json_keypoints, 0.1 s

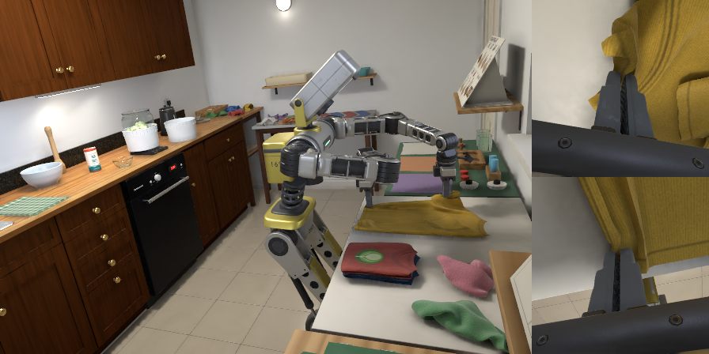R 235 113 830, 0 3 -100, -5 -100 -3, 3. L 522 136 866, -1 3 -100, 14 -99 -3, 3. Base. Camera 479 -1436 1501, -39 87 -31, 92 36 -14
{"right": {"points": [234.4, 108.9, 949.6, 235.2, 124.0, 830.0, 234.0, 101.3, 829.3]}, "left": {"points": [523.7, 131.9, 986.0, 523.9, 124.4, 865.7, 520.6, 147.3, 866.5]}, "base": [0.0, 0.0, 0.000]}

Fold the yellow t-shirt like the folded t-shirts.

{"right": {"points": [233.2, 95.0, 954.2, 235.1, 117.2, 835.7, 233.9, 92.8, 833.6]}, "left": {"points": [522.1, 108.1, 999.7, 521.7, 107.4, 879.3, 520.6, 127.3, 880.9]}, "base": [-0.2, -0.1, 0.000]}
